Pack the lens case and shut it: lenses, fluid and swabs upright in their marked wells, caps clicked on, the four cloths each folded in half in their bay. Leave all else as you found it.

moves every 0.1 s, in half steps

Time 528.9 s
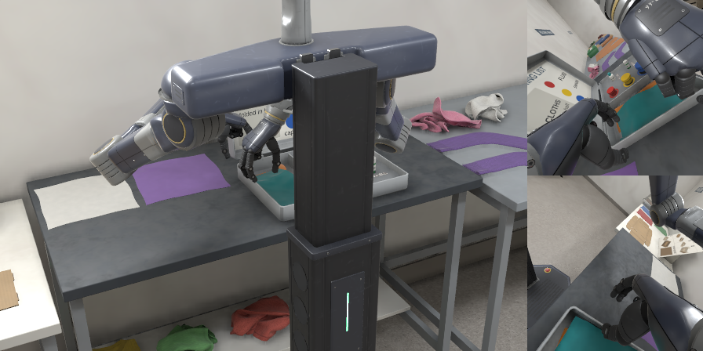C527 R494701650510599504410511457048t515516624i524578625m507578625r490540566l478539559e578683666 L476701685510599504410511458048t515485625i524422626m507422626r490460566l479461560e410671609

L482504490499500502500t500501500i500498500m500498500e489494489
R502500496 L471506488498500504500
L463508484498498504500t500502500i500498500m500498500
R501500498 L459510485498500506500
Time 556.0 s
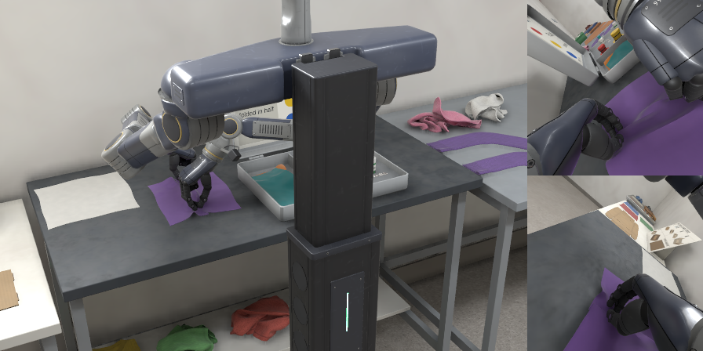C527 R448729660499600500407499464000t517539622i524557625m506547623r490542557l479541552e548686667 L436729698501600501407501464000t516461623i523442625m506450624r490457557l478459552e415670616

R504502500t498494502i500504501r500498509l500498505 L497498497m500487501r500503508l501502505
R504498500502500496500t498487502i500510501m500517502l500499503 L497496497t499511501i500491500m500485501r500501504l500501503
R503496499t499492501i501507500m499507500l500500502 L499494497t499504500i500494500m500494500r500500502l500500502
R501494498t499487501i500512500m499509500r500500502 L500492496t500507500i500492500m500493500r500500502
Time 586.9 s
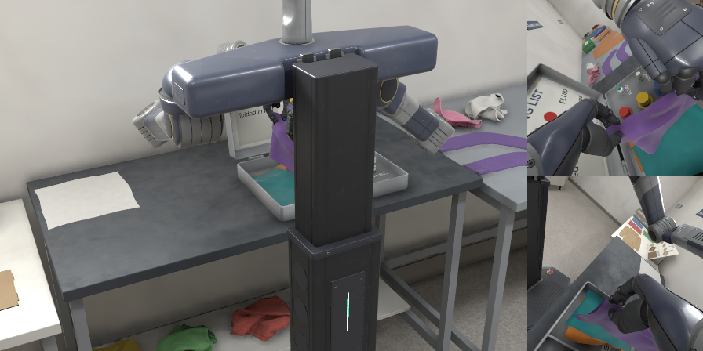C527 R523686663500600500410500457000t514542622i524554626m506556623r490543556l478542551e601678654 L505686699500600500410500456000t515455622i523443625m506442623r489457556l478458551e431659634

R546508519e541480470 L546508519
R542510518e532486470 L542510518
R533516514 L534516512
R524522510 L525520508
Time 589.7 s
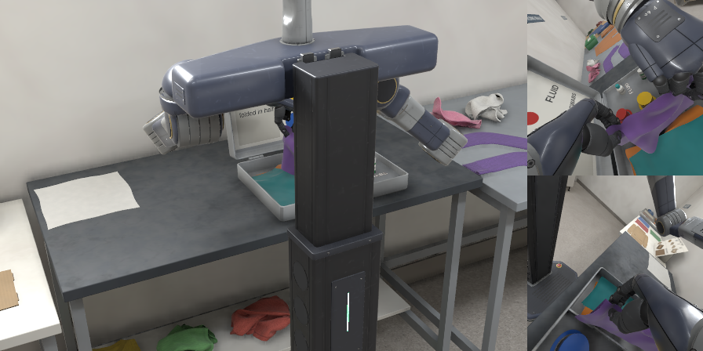C527 R531699668502600501412502452000t514542622i524554626m506556623r490543556l478542551e607681642 L511697701502600501412502452000t515455622i523443625m506442623r489457556l478458551e437663634

R492518494505494493500 L481512488504494495500e475518481
R489518495505494493500 L481512490502494494500e477516482
R488518493504494495500 L481514488502496494500
R488516493504494495500 L483514489504496495500
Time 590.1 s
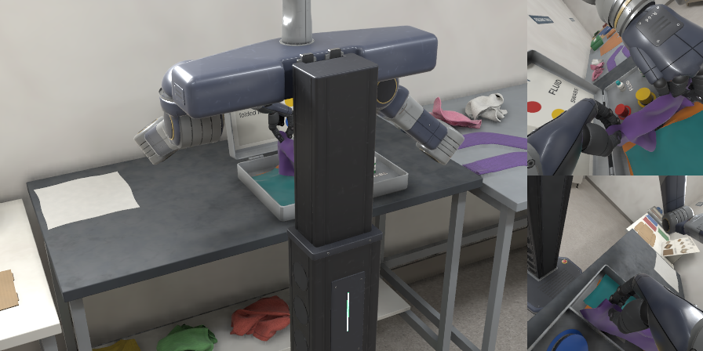C527 R529703667506600504415507448000t514542622i524554626m506556623r490543556l478542551e605681644 L507700699506600504415507448000t515455622i523443625m506442623r489457556l478458551e432668629

R486514492504494495500 L483512489503496497500
R483514489502496494500 L483512489502496496500
R483512489502498494500e493496517 L483512489502496494500
R482510490504500495500 L481512490502498494500
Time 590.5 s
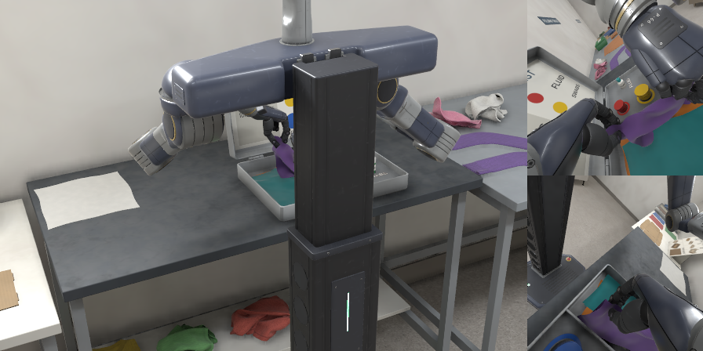C527 R526707666510599507417512446000t514542622i524554626m506556623r490543556l478542551e604681647 L503703697509599506417511446000t515455622i523443625m506442623r489457556l478458551e429673624

R482510490504500495500 L481512490504500495500
R481510488504500495500 L483512489504500495500
R481510488504500495500 L481512488502500494500
R481510488504500495500 L481512488502500494500
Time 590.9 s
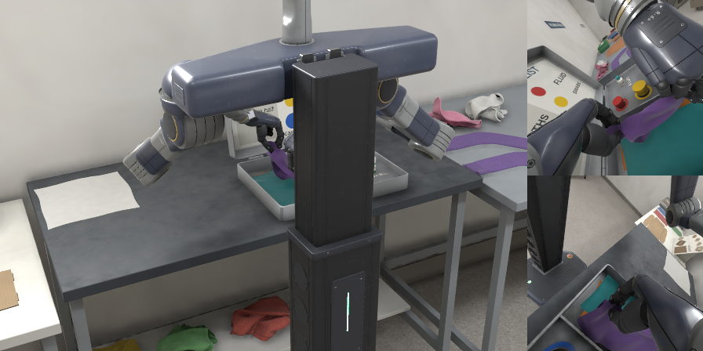C527 R522709664514599509417517447000t514542622i524554626m506556623r490543556l478542551e601681650 L499706695513599508417515446000t515455622i523443625m506442623r489457556l478458551e426677619

R481510488 L481512490504500495500
R481510490502500496500 L481514490503500497500
R482510490502502494500 L483512489502500496500
R482510490 L483512489502502494500
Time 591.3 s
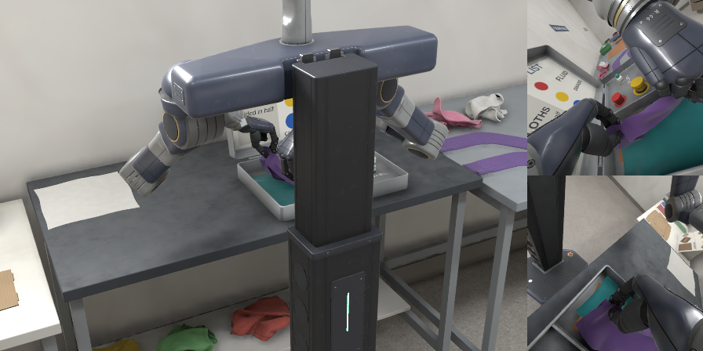C527 R518712662518598511417521448000t514542622i524554626m506556623r490543556l478542551e598682653 L496709694516598510418519447000t515455622i523443625m506442623r489457556l478458551e425681613

R481510488503502497500 L483512489504502495500
R483510489503502497500 L482512490504502495500
R483510489503502497500 L482514490502502496500e493508482
R483510489502502496500 L482512490502502496500e492506483
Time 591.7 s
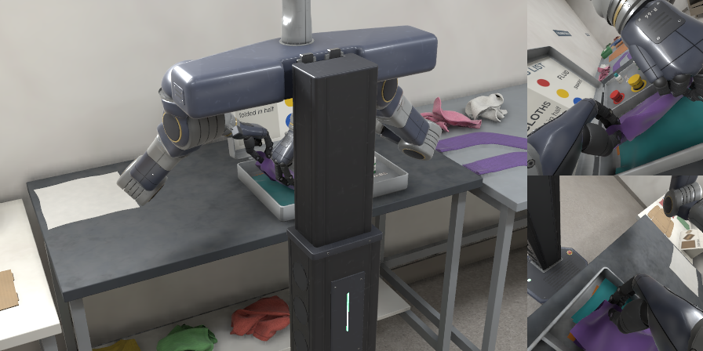C527 R515714660520597512417524449000t514542622i524554626m506556623r490543556l478542551e595683654 L492712692520597512417523449000t515455622i523443625m506442623r489457556l478458551e423684608

R484508491502502496500 L484510491502502496500
R488508493 L488508493502502496500
R492504492 L492506494
R495502496 L495504496
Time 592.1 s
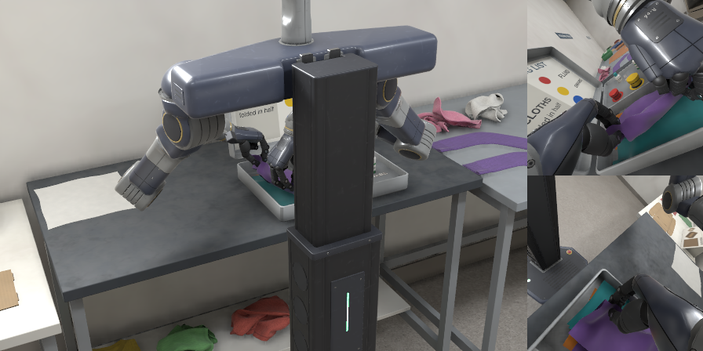C527 R512716659522597513417525450000t514542622i524554626m506556623r490543556l478542551e592684656 L489714691522597513417526450000t515455622i523443625m506442623r489457556l478458551e423686605

hold
hold
R501498498501500498500
hold
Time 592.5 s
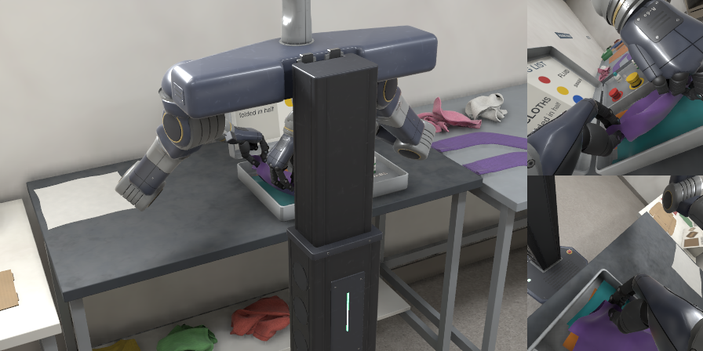C527 R512716659522597513417526450000t514542622i524554626m506556623r490543556l478542551e592684656 L489714691522597513417525450000t515455622i523443625m506442623r489457556l478458551e423686605

hold
hold
R506494500499500502500 L506492500501500503500
R516486504498500504500 L514486504500500504500
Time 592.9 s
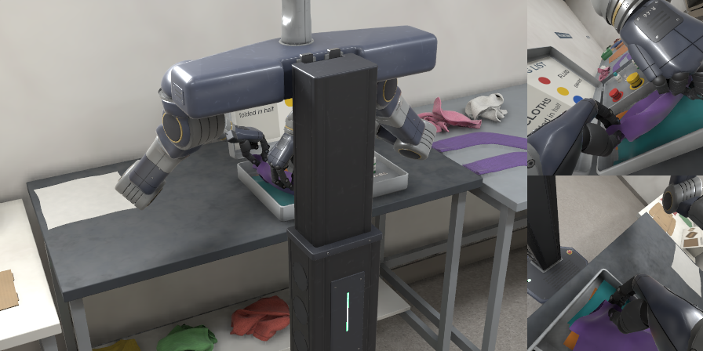C527 R513715659521597513417525450000t514542622i524554626m506556623r490543556l478542551e592684656 L490714691521597513417524450000t515455622i523443625m506442623r489457556l478458551e423685606

R523478508498500506500 L521478507498500506500
R525474508497500507500 L524472510495500507500
R525468508494502508500 L526470511496502509500
R524462510493502510500 L526466511496502509500
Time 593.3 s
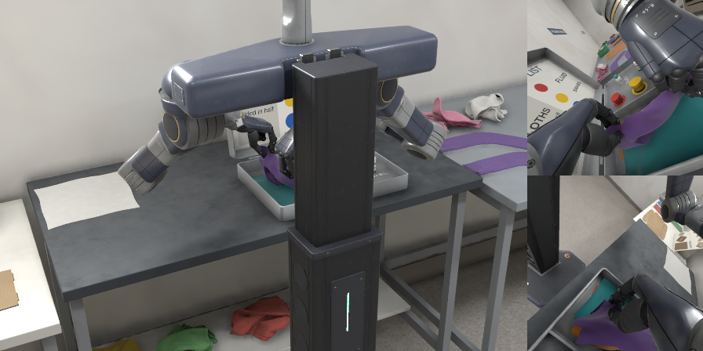C527 R518708662515598509415518450000t514542622i524554626m506556623r490543556l478542551e597683653 L495708694515598510415518450000t515455622i523443625m506442623r489457556l478458551e424680613

R520460509493502510500 L526462511494502508500
R519458506493504510500e518488494 L525460508494502508500
R514456504494504508500 L521458507496504509500
R506454500496504509500 L513458505495504511500
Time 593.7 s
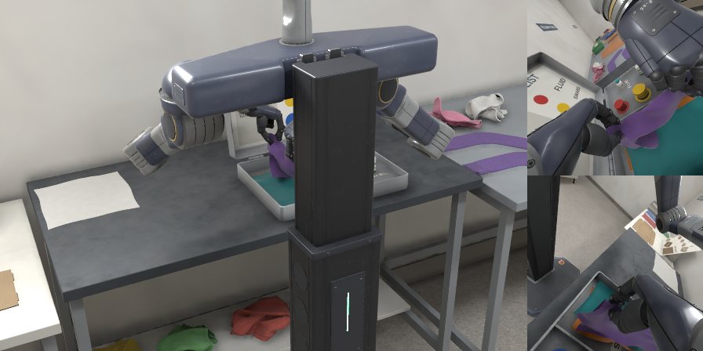C527 R522699663508600504413509452000t514542622i524554626m506556623r490543556l478542551e601681651 L500699696508600505413509451000t515455622i523443625m506442623r489457556l478458551e426672623

R495454496497504507500 L502456501496504509500
R487452490496504505500 L493452495497504507500e497460523
R478454486496504505500 L487452490498504506500e490462518
R474460485498504506500 L481456488496504505500
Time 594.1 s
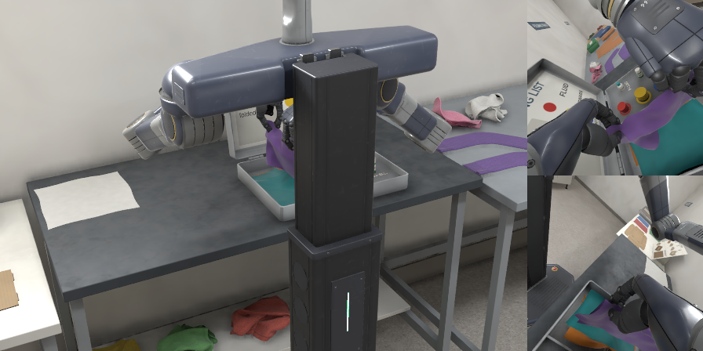C527 R518689661503600502411503454000t514542622i524554626m506556623r490543556l478542551e600678656 L498689695502600502411503454000t515455622i523443625m506442623r489457556l478458551e426663628

R472472484498504506500 L477470488496504505500
R472484484 L475482487498504504500
R468492482499502502500 L472490484
R463494480 L467494482
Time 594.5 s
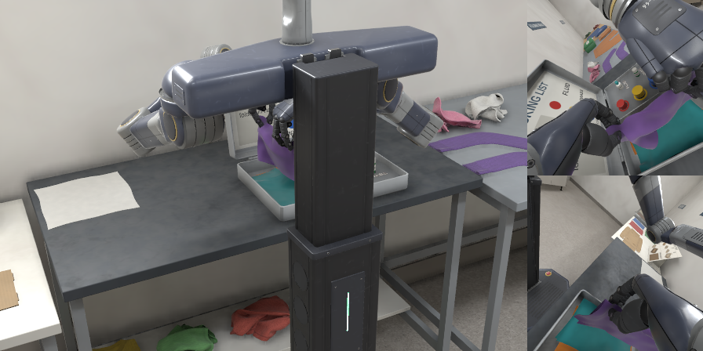C527 R512686658501600500410501456000t514542622i524554626m506556623r490543556l478542551e596677661 L493685693500600501410501456000t515455622i523443625m506442623r489457556l478458551e423661628

R459496478 L461496479500502500500
R457496478 L457496478
R456498477e467488532 L457496478
R456498477500502500500e465486531 L456498477
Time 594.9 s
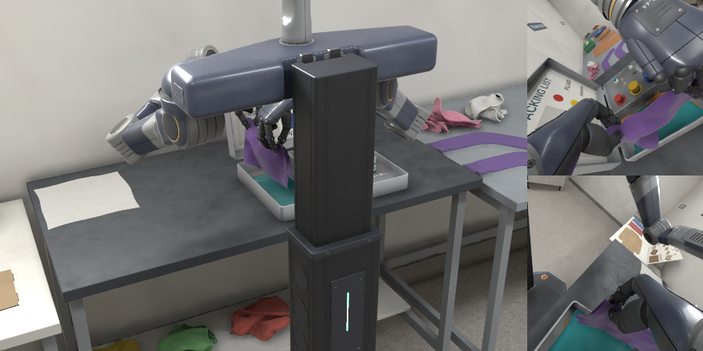C527 R502685654501600500410501456000t514542622i524554626m506556623r490543556l478542551e589675668 L483685688500600501410501456000t515455622i523443625m506442623r489457556l478458551e417663622

R456498477e461490531 L454498476
R454498476 L454498476498502499500
R456498477 L457498478
R457498478 L459500478499502502500
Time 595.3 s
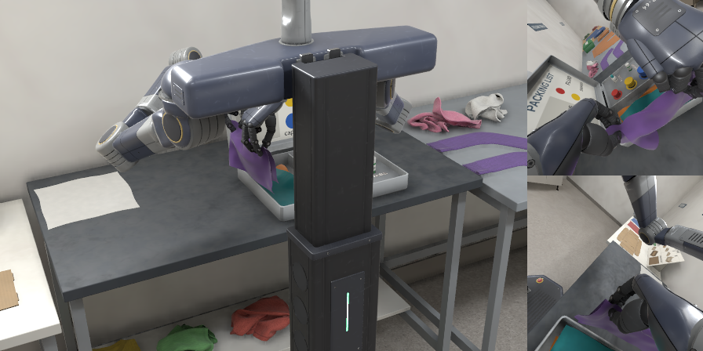C527 R492685649501600500410501457000t514542622i524554626m506556623r490543556l478542551e579673675 L473685684501600501410501457000t515455622i523443625m506442623r489457556l478458551e412666616

R459502478501502503500 L459502478e479502474
R459506478 L459508478500500500500e478506469
R460514477 L461516479
R461522479500500500500 L463522480
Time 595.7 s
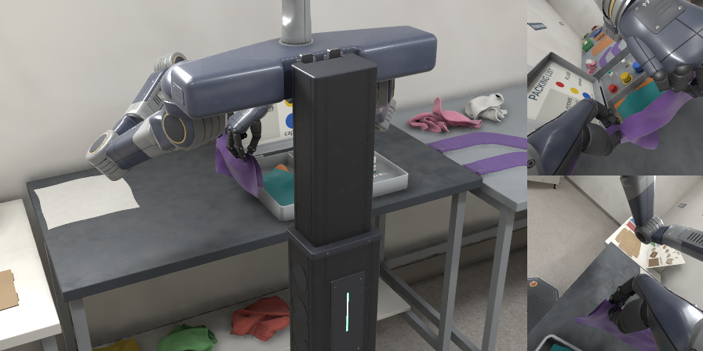C527 R483687644501600501410501457000t514542622i524554626m506556623r490543556l478542551e570673678 L464687679500600501410501457000t515455622i523443625m506442623r489457556l478458551e408668609

R468526484 L472526484
R479530487 L481528488
R489530491 L488530493
R496530494 L495528496
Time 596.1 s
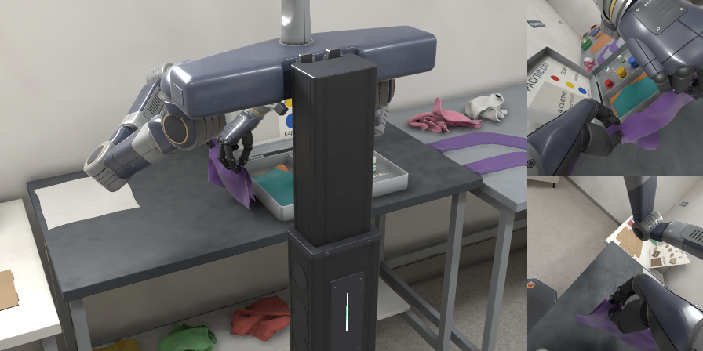C527 R478694642501600500410501457000t514542622i524554626m506556623r490543556l478542551e566676677 L460694677500600501410501457000t515455622i523443625m506442623r489457556l478458551e408672604

R499524497 L499522497
R501516498 L501516498
R500508500 L501508498
L501502498
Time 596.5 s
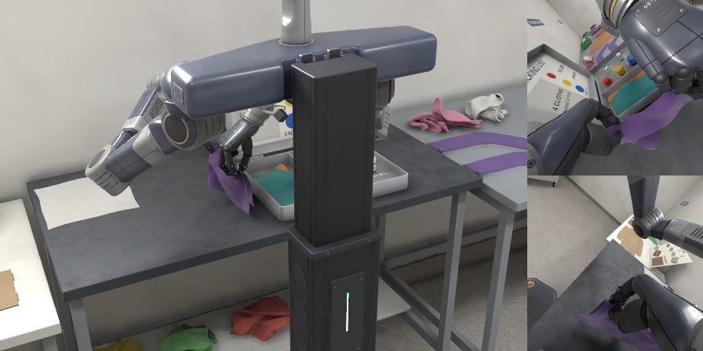C527 R478697642501600501410501457000t514542622i524554626m506556623r490543556l478542551e567678675 L460697677500600500410500457000t515455622i523443625m506442623r489457556l478458551e408674602

hold
hold
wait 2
R503500497
L503498499
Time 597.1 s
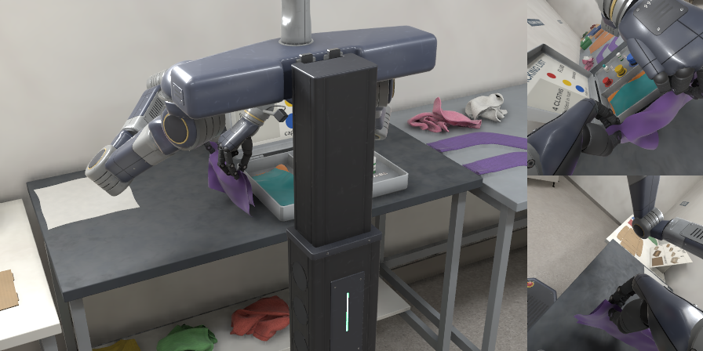C527 R478697642500600500410501457000t514542622i524554626m506556623r490543556l478542551e567678675 L460697677500600500410500457000t515455622i523443625m506442623r489457556l478458551e408674602

R503498499
Re502492505
hold
hold
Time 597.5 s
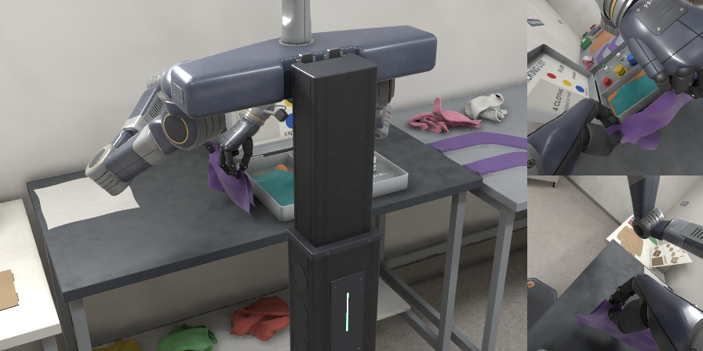C527 R478697642500600500410501457000t514542622i524554626m506556623r490543556l478542551e568677675 L460697677500600501410500457000t515455622i523443625m506442623r489457556l478458551e408674603

hold
R499504497 L500502496
R497508497 L496506494
R495510496500498500500 L492508494
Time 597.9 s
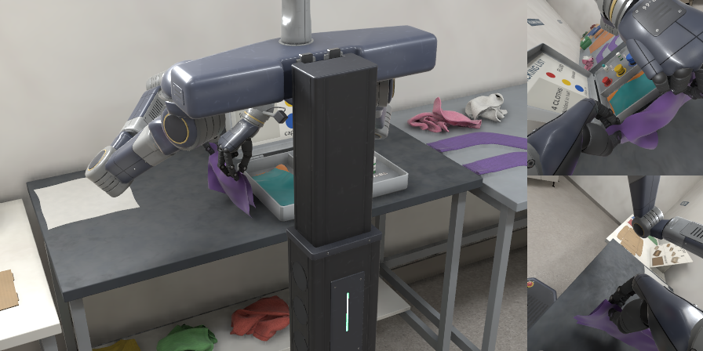C527 R477698642500600500410501457000t514542622i524554626m506556623r490543556l478542551e568677675 L459698677500600501410500457000t515455622i523443625m506442623r489457556l478458551e408674602

R493512495 L490510493500498500500
R492516494 L490512493
R492518494 L491514492499498502500
R492518494499498502500 L491516492
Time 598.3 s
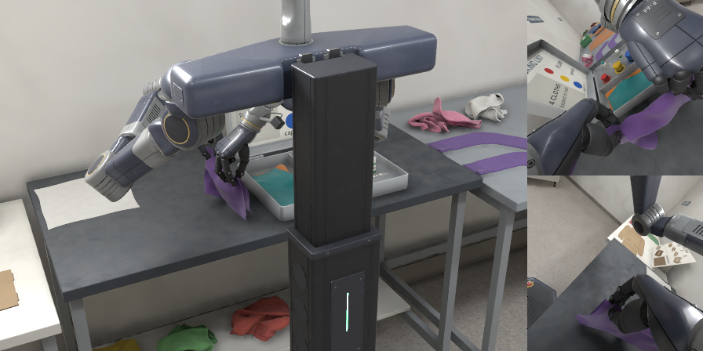C527 R475702641500600500410500456000t514542622i524554626m506556623r490543556l478542551e567679674 L457701676500600500410500456000t515455622i523443625m506442623r489457556l478458551e408676599

R494518493 L492516494500498500500
R495518496500498500500 L492516494500496500500
R496516498500498500500 L492518492500492500500e498506484
R504514500500494500500 L494518493500490500500
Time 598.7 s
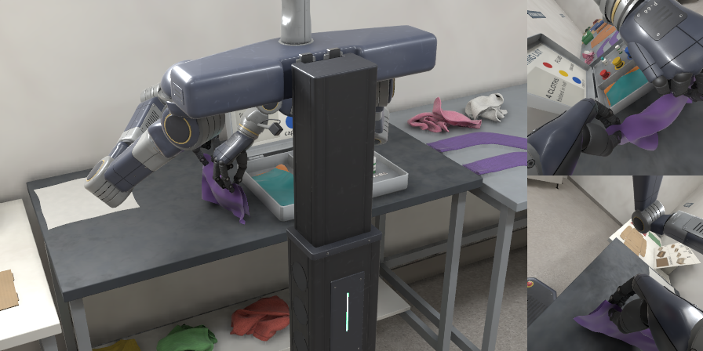C527 R474706641500600500411500454000t514542622i524554626m506556623r490543556l478542551e566681672 L455705674500600500412500452000t515455622i523443625m506442623r489457556l478458551e408678596

R514512504500490500500 L492516492501488498500
R515512506500490500500 L491514492503490497500
R509512504501490498500 L489512491503494497500
R499514497504490495500 L487512490504496495500
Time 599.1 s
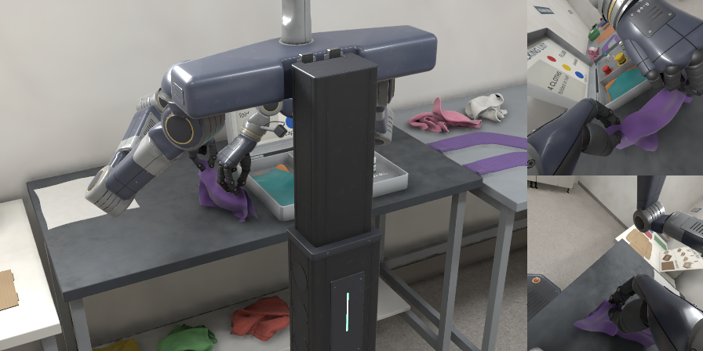C527 R476709642501600500415501448000t514542622i524554626m506556623r490543556l478542551e569681672 L452709673502600502415503447000t515455622i523443625m506442623r489457556l478458551e409681591

R490516493506492492500 L484512491502496494500
R486516492506496492500 L484512491502496494500
R486514492504498495500 L484512491504498495500
R486512492504500495500 L485512489503500497500
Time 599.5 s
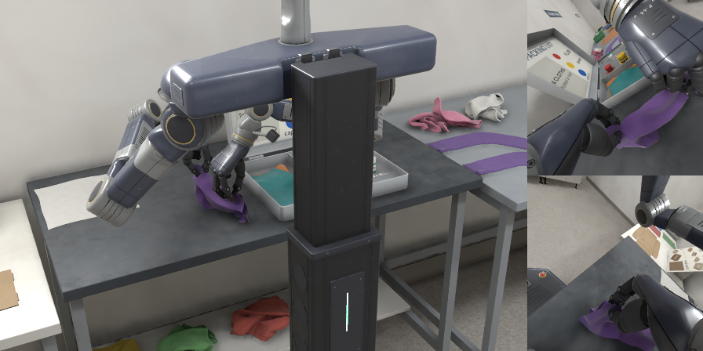C527 R473713641507600504417508445000t514542622i524554626m506556623r490543556l478542551e563679674 L449712671506600505417508445000t515455622i523443625m506442623r489457556l478458551e411685586

R487510490504500495500 L487510490502500496500
R485510489503500497500 L486510492502500494500
R484510491502500496500 L486512492504500495500
R484510491502500494500 L486512492503500497500
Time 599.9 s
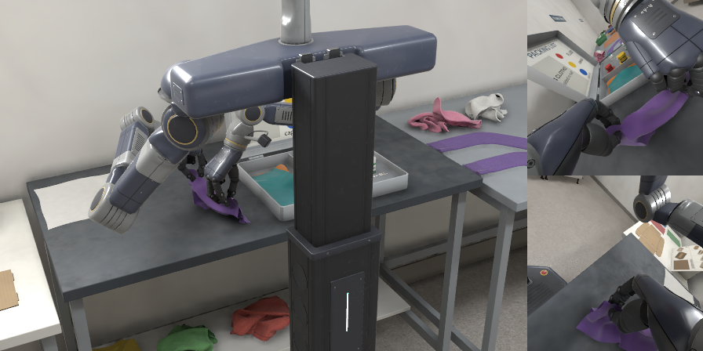C527 R470715639510599506417512445000t514542622i524554626m506556623r490543556l478542551e557679675 L445714670510599507417512445000t515455622i523443625m506442623r489457556l478458551e412687582

R485510489504500495500 L487512490502500496500
R484510491503500497500 L487512490502500496500
R486510492503502497500 L486512492503500497500
R487510490 L486512492503502497500
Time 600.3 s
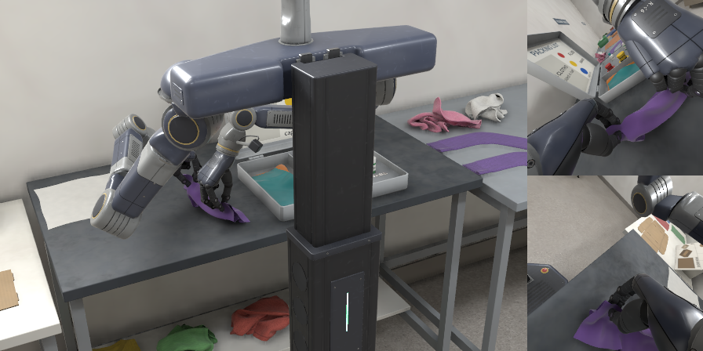C527 R466718637514599509417516446000t514542622i524554626m506556623r490543556l478542551e551678675 L442717668513599509417515446000t515455622i523443625m506442623r489457556l478458551e414689579

R487510490502500496500 L486512492502502494500
R486510492502500496500 L486512492
R486510492503502497500e475492502 L488512493503500497500
R489510491 L491512492503502497500
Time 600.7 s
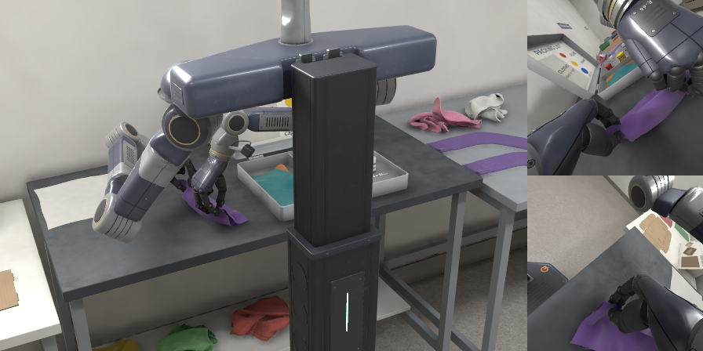C527 R463720636516598511417519447000t514542622i524554626m506556623r490543556l478542551e546677675 L439720667516598511418519447000t515455622i523443625m506442623r489457556l478458551e415690576

R491508492501500498500 L492510492
R493504495501500498500 L493506495501500498500
R497502497 L497504497
R499502497
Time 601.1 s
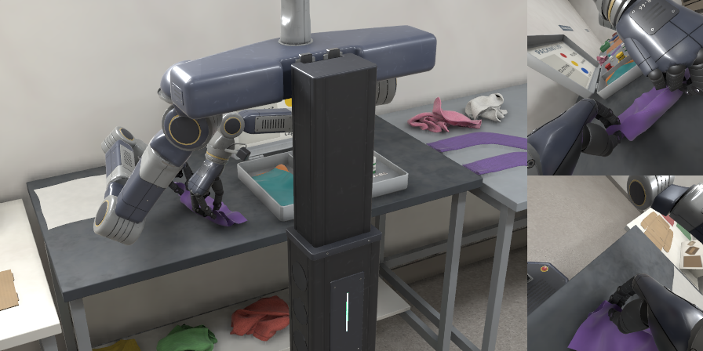C527 R461721635517598511418521447000t514542622i524554626m506556623r490543556l478542551e543677675 L437722666517598511418521447000t515455622i523443625m506442623r489457556l478458551e416691575

hold
L503498499
R503498499
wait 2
Rt502510497i498492497m500497499r500500501l500500501
Rt501499500i500501499m500504501r500499502l501498502
Rt501486502i500512500m501511502r500499505l500499504
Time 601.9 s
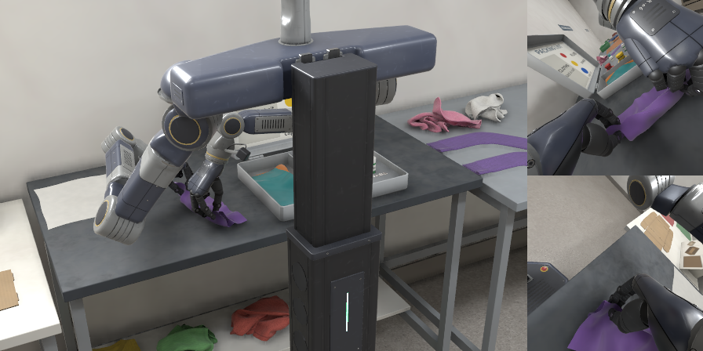C527 R461721635517598511418520447000t514542622i524555625m506557624r490543557l478541552e543677675 L437722666517598511418521447000t515455622i523443625m506442623r489457556l478458551e416691575

Rt501482502i500515500m501513502r500498505l500498505
Rt500483502i500514500l500499504
Rm500505500r500500502
Rt500497500i500502500r500500502l501500502
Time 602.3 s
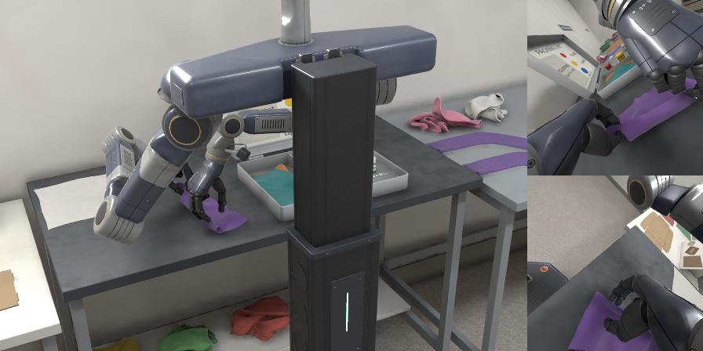C527 R461721635517598511418520447030t515524624i524569625m507569625r490541562l478539557e543677675 L437722666517598511418520447000t515455622i523443625m506442623r489457556l478458551e416691575

Rr500500502
Rr500500502l500500502
Rr500500502l500500502
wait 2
R503494499r500499501
R503488499498500504500t500499500i500501500m500501500
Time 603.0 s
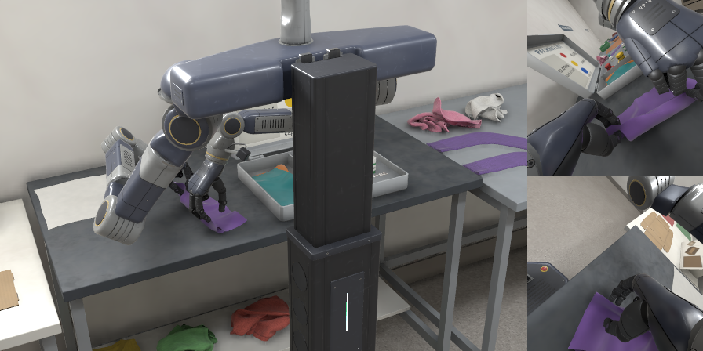C527 R461721635517598511418520447030t515524624i524569625m506570625r490541565l478539560e543677675 L437722666517598511418521447000t515455622i523443625m506442623r489457556l478458551e416691575

R503482499498500506500
R503478499495498507500t500498500i500502500m500501500
R501480498494498508500i500501500m500501500
R499486497494500508500i500501500m500501500
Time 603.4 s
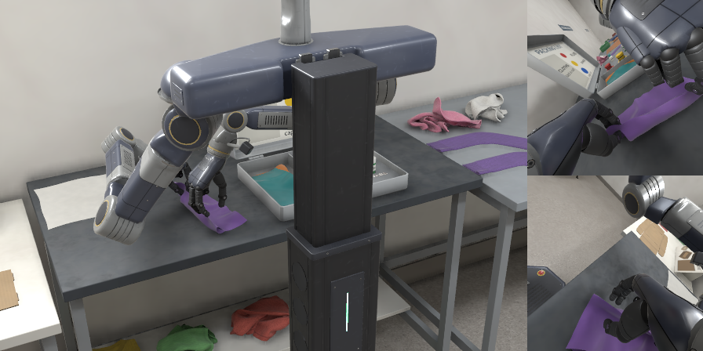C527 R461717635512599508417514446033t515523624i524571626m506571625r490540566l478539560e545677675 L437722666517598511418521447000t515455622i523443625m506442623r489457556l478458551e416691575

R497492497493500510500t500499500i500501500m500501500
R495496496493500510500m500501500
R492498494493500510500
R490498493493500510500
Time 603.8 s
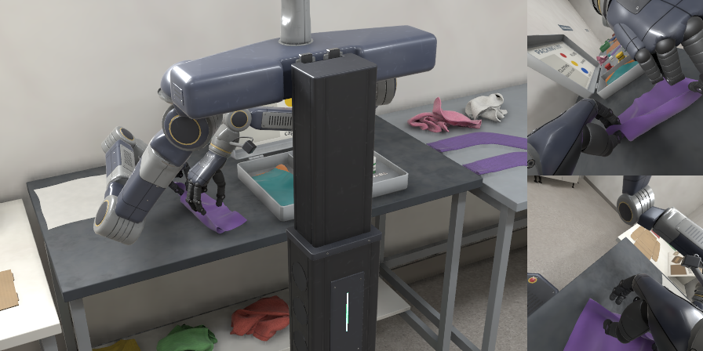C527 R459716634505600503416505445035t515522624i524572626m507572625r490540566l478539560e548680673 L437722666517598511418521447000t515455622i523443625m506442623r489457556l478458551e416691575

R492500494494500508500
R495500496498500506500
hold
hold
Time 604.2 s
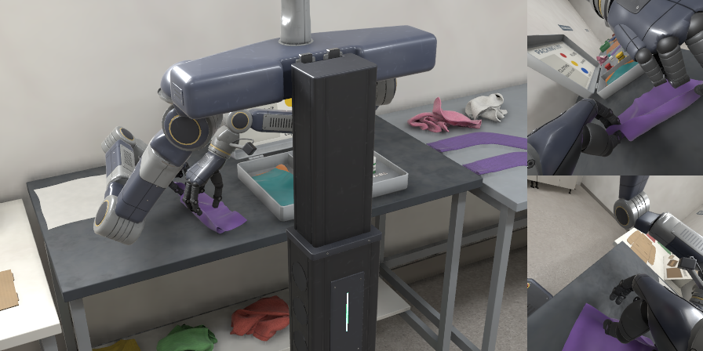C527 R457716633500600500416500445035t515522624i524572626m507572625r490540566l478539560e549681672 L437722666517598511418520447000t515455622i523443625m506442623r489457556l478458551e416691575

hold
R503504499
R503508499
R503514499501502498500
R502518501501504498500
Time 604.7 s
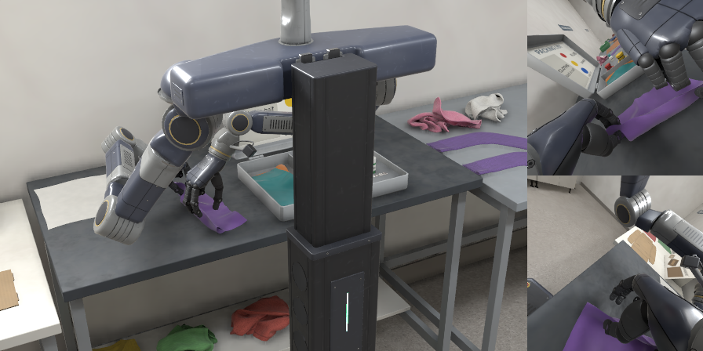C527 R457718633501600500416501446035t515522624i524572626m507572625r490540566l478539560e549682672 L437722666517598511418520447000t515455622i523443625m506442623r489457556l478458551e416691575

R502520501501504498500
R502520501503504499500
R503520499503504499500e500500500
R503520499502504496500 Le493494501
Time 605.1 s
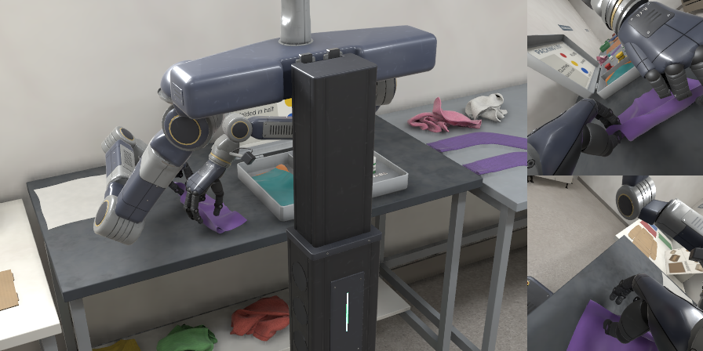C527 R457723633502600502414503449035t515522624i524572626m507572625r490540566l478539560e550683671 L437722666517598511418521447000t515455622i523443625m506442623r489457556l478458551e416691575

R502518501
R501516498501502498500
R502512501
R502506501502502501500
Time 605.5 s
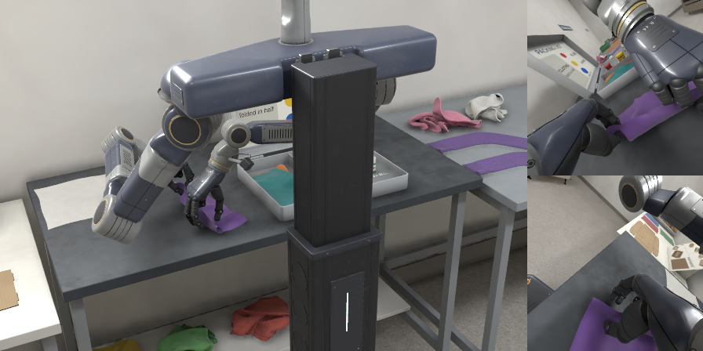C527 R457726633504600502414505450035t515522624i524572626m507572625r490540566l478539560e550684670 L437722666517598511418520447000t515455622i523443625m506442623r489457556l478458551e415690575

hold
R503500499
hold
hold
Rt500504500i500495500m500496500
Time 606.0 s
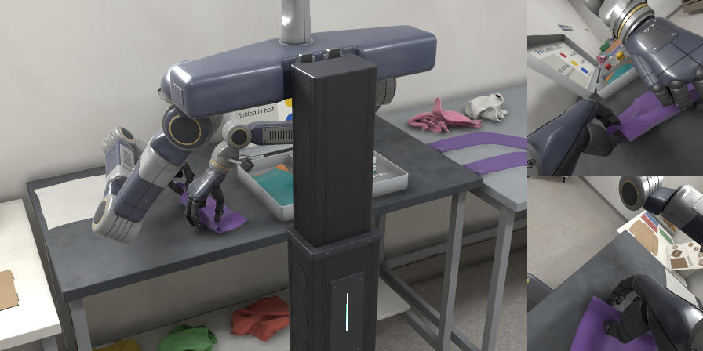C527 R457727634504600503413505451035t515522624i524572626m507572625r490540566l478539560e550684670 L437722666517598511418521447000t515455622i523443625m506442623r489457556l478458551e415690575

Rt500505500m500495500
Ri500494500m500495500
Rt500504500i500494500m500495500
Rt500503500i500494500m500495500
